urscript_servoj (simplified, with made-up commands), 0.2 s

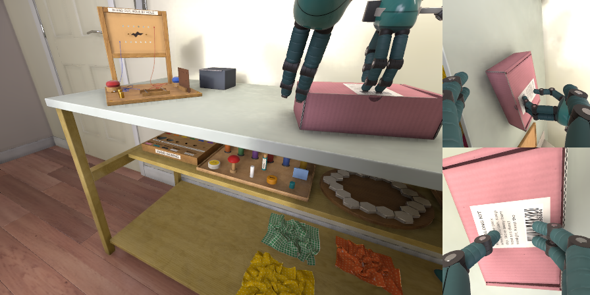R joints 114 41 -73 55 -94 84 40, 695 -134 877, 16 1 -99, -99 3 -16, 44, tips 0 -31 146, 12 30 147, -12 30 147. L joints 125 42 -91 121 -140 90 96, 555 -4 935, 83 -3 -55, 52 -27 81, 126, tips 0 75 145, 12 -74 147, -12 -74 146. Torso joints 380. Base. Head 17 25. Camera 183 27 935, 86 26 -43, 29 -96 0
right: servoj([1.9822, 0.7232, -1.2806, 0.9580, -1.6387, 1.4723, 0.6983])
right: rq_move(166)
right: set_thumb([0.000, -0.031, 0.146])
right: set_index([0.012, 0.030, 0.147])
right: set_middle([-0.012, 0.030, 0.147])
left: servoj([2.1762, 0.7391, -1.5931, 2.1133, -2.4484, 1.5719, 1.6774])
left: rq_move(0)
left: set_thumb([0.000, 0.075, 0.145])
left: set_index([0.012, -0.074, 0.147])
left: set_middle([-0.012, -0.074, 0.146])
set_torso([0.380])
set_base([0.000, 0.000, 0.0000])
set_head([0.2958, 0.4446])

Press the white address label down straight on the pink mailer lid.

right: servoj([1.9728, 0.7204, -1.2821, 0.9555, -1.6404, 1.4635, 0.6961])
right: set_index([0.012, 0.029, 0.147])
left: servoj([2.2100, 0.6641, -1.6672, 2.0615, -2.4510, 1.5684, 1.5890])
left: set_index([0.012, -0.074, 0.146])
set_torso([0.382])
set_base([0.000, 0.000, 0.0001])
set_head([0.2936, 0.4446])
